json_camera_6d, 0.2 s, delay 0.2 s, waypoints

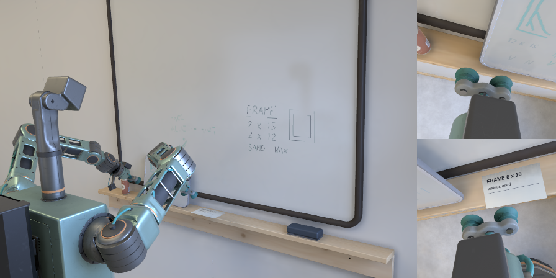R -78 224 1803, 38 59 71, 82 14 -56, 40. L -336 186 2001, 53 46 72, 78 8 -62, 40. Camera 1592, -4 -98 -17
{"right": {"position": [-0.078, 0.224, 1.803], "rotation": [0.429, -0.793, 0.434, 0.819, 0.138, -0.557], "gripper": 0.040}, "left": {"position": [-0.336, 0.186, 2.001], "rotation": [0.343, -0.885, 0.316, 0.778, 0.080, -0.623], "gripper": 0.040}}

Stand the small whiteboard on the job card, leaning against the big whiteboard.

{"right": {"position": [-0.112, 0.207, 1.823], "rotation": [0.348, -0.879, 0.327, 0.811, 0.107, -0.574], "gripper": 0.040}, "left": {"position": [-0.335, 0.186, 1.999], "rotation": [0.345, -0.886, 0.312, 0.779, 0.085, -0.621], "gripper": 0.040}}
